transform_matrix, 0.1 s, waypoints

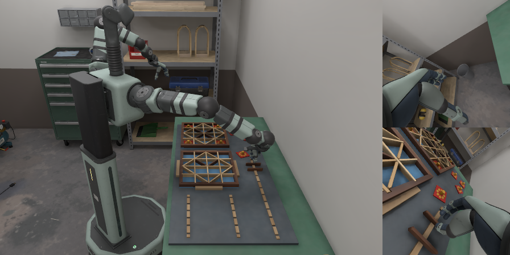R 392 -610 51, 1 0 -100, 70 71 1, 17, tips 12 24 104, 20 54 105, 6 54 105, -8 34 55. L 483 183 253, 0 0 -100, -100 0 0, 81, tips 13 10 103, 18 -89 104, 3 -89 105, -11 -90 102. Base. Camera -611 -1163 834, 62 61 -48, 70 -71 1
right matrix: -0.713 0.701 0.009 0.392 0.701 0.713 0.003 -0.610 -0.004 0.009 -1.000 0.051; gripper: 0.017; thumb: 0.012 0.024 0.104; index: 0.020 0.054 0.105; middle: 0.006 0.054 0.105; ring: -0.008 0.034 0.055
left matrix: 0.000 -1.000 -0.002 0.483 -1.000 0.000 0.002 0.183 -0.002 0.002 -1.000 0.253; gripper: 0.081; thumb: 0.013 0.010 0.103; index: 0.018 -0.089 0.104; middle: 0.003 -0.089 0.105; ring: -0.011 -0.090 0.102
base: 0.000 0.000 0.000

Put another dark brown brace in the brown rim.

right matrix: -0.717 0.697 0.007 0.391 0.697 0.717 -0.003 -0.611 -0.007 0.003 -1.000 0.037; ring: -0.008 0.034 0.056
left matrix: 0.000 -1.000 -0.001 0.482 -1.000 0.000 0.001 0.183 -0.001 0.001 -1.000 0.253
base: 0.000 0.000 -0.001
